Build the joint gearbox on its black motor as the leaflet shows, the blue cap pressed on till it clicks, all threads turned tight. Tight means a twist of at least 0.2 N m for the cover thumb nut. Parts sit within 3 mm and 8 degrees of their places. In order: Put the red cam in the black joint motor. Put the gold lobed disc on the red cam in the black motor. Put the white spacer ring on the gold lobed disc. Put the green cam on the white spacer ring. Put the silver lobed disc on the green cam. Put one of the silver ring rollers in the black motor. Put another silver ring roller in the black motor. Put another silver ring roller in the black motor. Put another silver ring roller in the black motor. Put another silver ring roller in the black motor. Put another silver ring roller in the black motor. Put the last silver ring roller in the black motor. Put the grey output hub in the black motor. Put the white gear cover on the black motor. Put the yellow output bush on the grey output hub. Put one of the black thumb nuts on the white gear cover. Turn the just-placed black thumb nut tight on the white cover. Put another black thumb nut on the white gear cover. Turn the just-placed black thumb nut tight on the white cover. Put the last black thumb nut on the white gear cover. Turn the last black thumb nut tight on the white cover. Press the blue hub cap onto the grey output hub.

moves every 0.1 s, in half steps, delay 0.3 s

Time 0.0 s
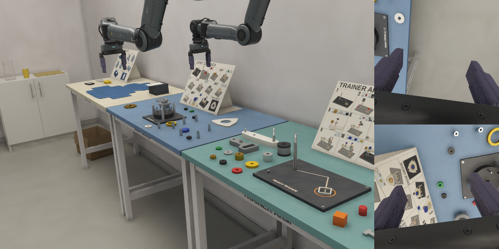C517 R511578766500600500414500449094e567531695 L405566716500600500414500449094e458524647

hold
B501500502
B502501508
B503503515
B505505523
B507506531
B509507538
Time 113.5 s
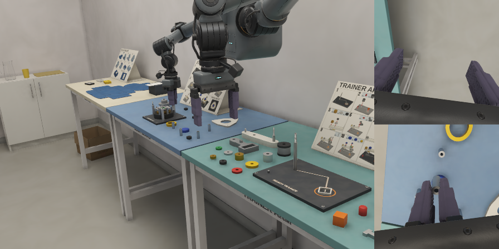C517 R473613716500600500552500585013e487529785 L515570490500600500408500460094e580481518

R474474423e417474426
R475474408e410464409
R484478404e417460397
R494494421e439464416
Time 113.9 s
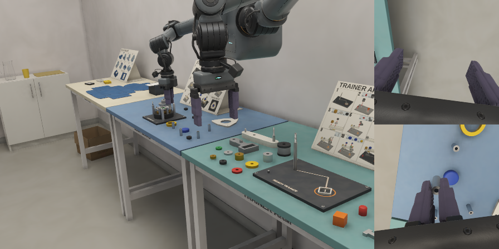C517 R469610709500600500552500585013e476526777 L515570490500600500408500460094e580481518

R500512444e461478437
R501514470e481494462
Re494500487
R500500500
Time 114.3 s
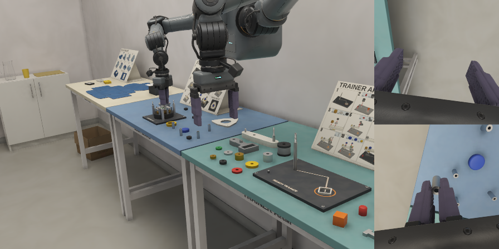C517 R465605687500600500552500585013e458518757 L515570490500600500408500460094e580481518

R500500500
hold
B500500495
B500500484
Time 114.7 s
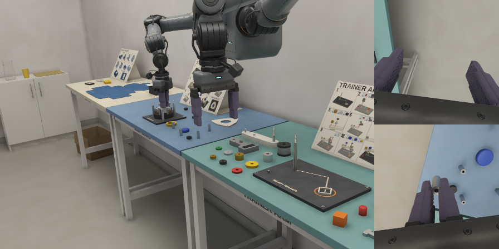C517 R465607684500600500552500585013e456517752 L515570490500600500408500460094e580481518

B500500469
B500500456
B499500445
B499500437
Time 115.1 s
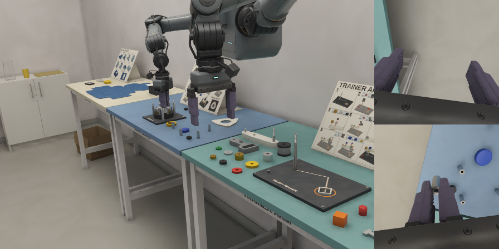C517 R466607685500600500554500584013e458517754 L512570491500600500408500462094e577481518

B499500431
B500500429
B500500430
B499500434
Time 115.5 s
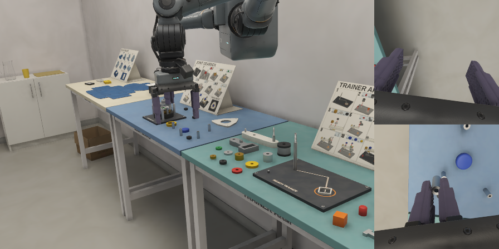C517 R472607700500600500567500574013e475517770 L485570501500600500403500477094e555481517

B499500441
B499500451
B500500463
B500500476
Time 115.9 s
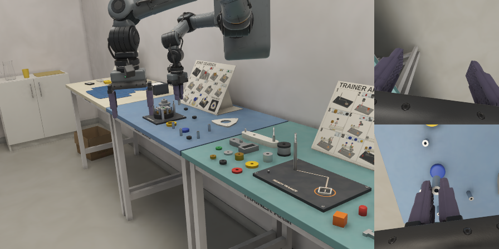C517 R483607718500600500581500558013e501517785 L453570520500600500400500499094e524481521

hold
hold
hold
hold
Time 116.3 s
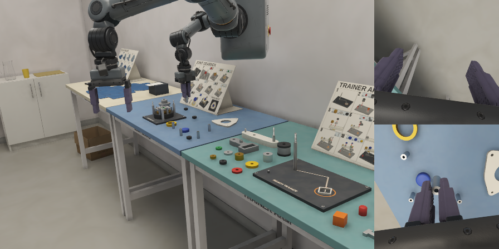C517 R491607727500600500588500548013e517517791 L438570534500600500401500511094e508481526

hold
hold
R483502529e515482511
R463504559e524460517
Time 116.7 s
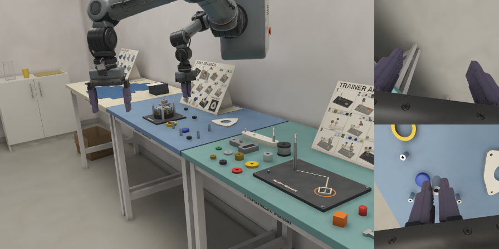C517 R491607726500600500588500548013e517517791 L438570534500600500401500511094e509481526

R451504580e532460522
R448506590e536482521
R448510594e534498518
R450512596e524500513
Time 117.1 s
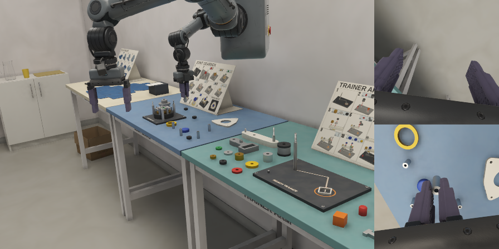C517 R487608733500600500588500548013e520513793 L438570534500600500401500511094e508481526

R451516597
R453524594
R465534583
R472536568
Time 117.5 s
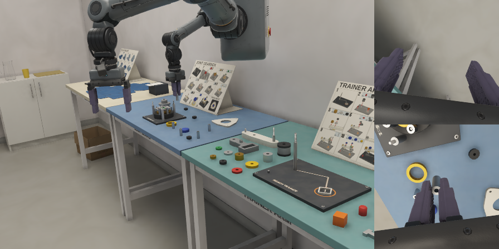C517 R477610751500600499588500548013e527511797 L438570534500600500401500511094e508481526

R482540541
R493540517
R499526506
hold
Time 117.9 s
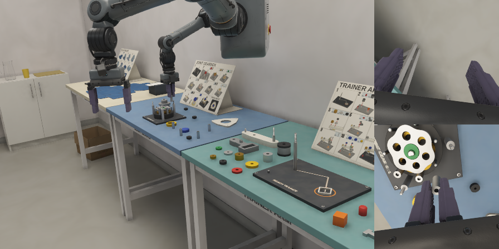C517 R467617772500600499588500548013e527513797 L438570534500600500401500511094e508480526

hold
hold
R501504494
R502508492502500499500
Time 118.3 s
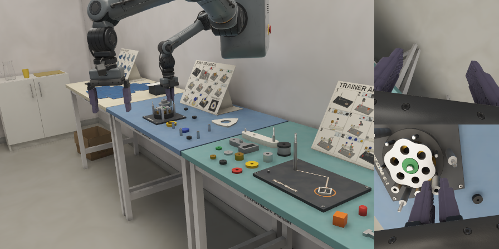C517 R466622774500600500588500548013e526516796 L438570534500600500401500511094e508480526

R502510492
R501508494
R502508499
R500510500
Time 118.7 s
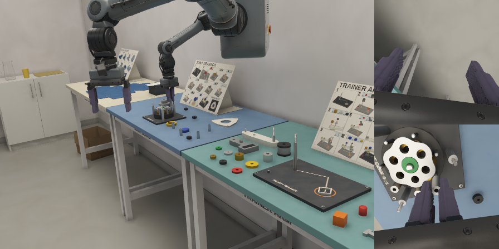C517 R466623774500600500588500548013e526516796 L438570534500600500401500511094e508480526

R500508500
hold
hold
hold
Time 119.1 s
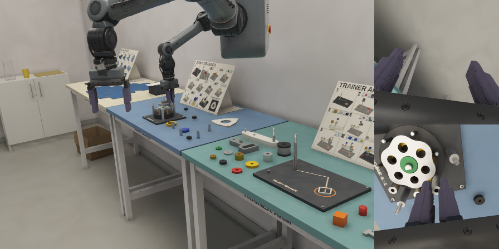C517 R466625773500600501588500548013e525517795 L438570534500600500401500511094e508480526

R500508500
R500516500
R502518499
R500518500
R499516498
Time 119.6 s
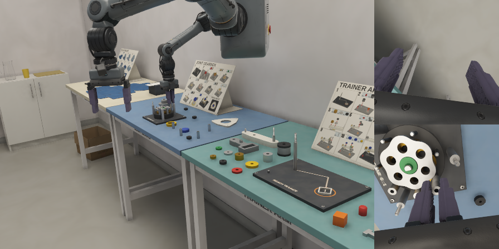C517 R466626773500600500588500548013e525518795 L438570534500600500401500511094e508480526

R499514498
R500510500
R502506499
hold
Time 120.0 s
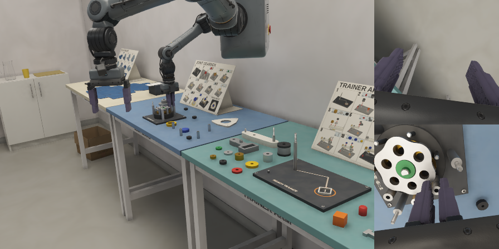C517 R466630773500600500588499548013e524520794 L438570534500600500401500511094e508480526

R499502498
hold
hold
R500502500498500501510
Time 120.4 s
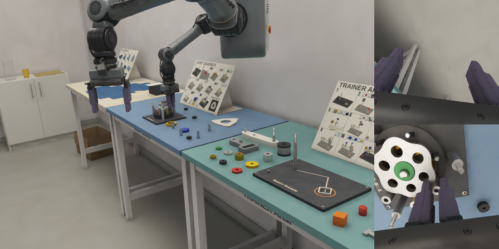C517 R466631773500600501588500548013e523521794 L438570534500600500401500511094e508480526

R500502500498500501509
hold
hold
hold
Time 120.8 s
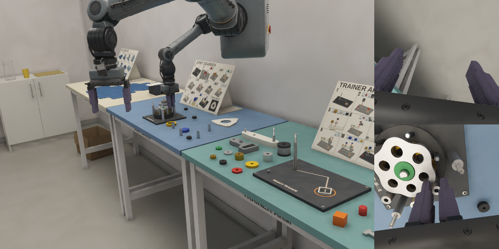C517 R466632773500600500588500548013e523521794 L438570534500600500401500511094e508480526

hold
R500486500
R499462498
R500450486500500500508
R502454464
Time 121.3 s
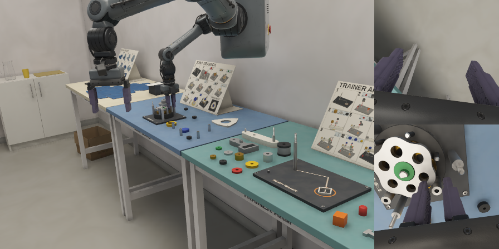C517 R466632773500600500588500548022e524521794 L438570534500600500401500511094e508480526

R505468438
R508484414e473496485
R508496402e460498477
R508506399
